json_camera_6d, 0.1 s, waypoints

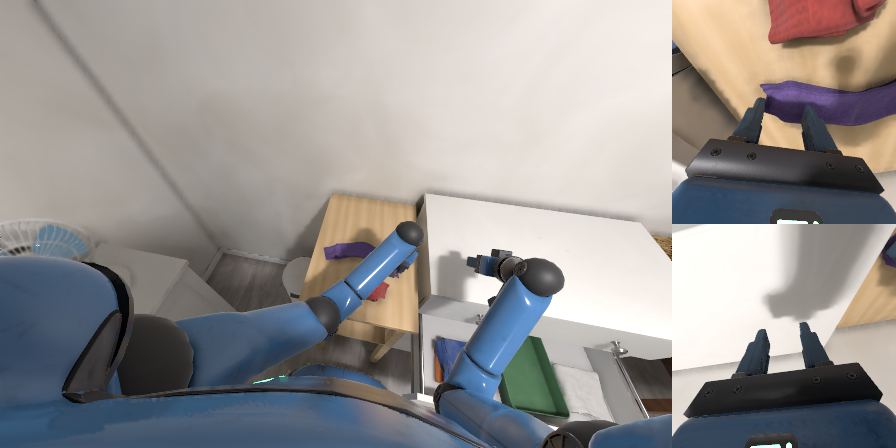R 430 117 669, 12 5 99, -98 -16 13, 44. L 211 143 805, 4 52 86, -76 -54 36, 53. Base. Head 11 52. Camera 1054, 0 -62 -78
{"right": {"position": [0.430, 0.117, 0.669], "rotation": [-0.168, 0.985, -0.032, -0.978, -0.162, 0.128], "gripper": 0.044}, "left": {"position": [0.211, 0.143, 0.805], "rotation": [-0.645, 0.669, -0.369, -0.763, -0.535, 0.362], "gripper": 0.053}, "base": [0.000, 0.000, 0.000], "head": [0.200, 0.900]}

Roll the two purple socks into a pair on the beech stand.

{"right": {"position": [0.430, 0.117, 0.669], "rotation": [-0.174, 0.984, -0.033, -0.977, -0.168, 0.128], "gripper": 0.044}, "left": {"position": [0.212, 0.151, 0.815], "rotation": [-0.648, 0.642, -0.410, -0.761, -0.539, 0.360], "gripper": 0.053}, "base": [0.001, 0.001, 0.000], "head": [0.208, 0.901]}
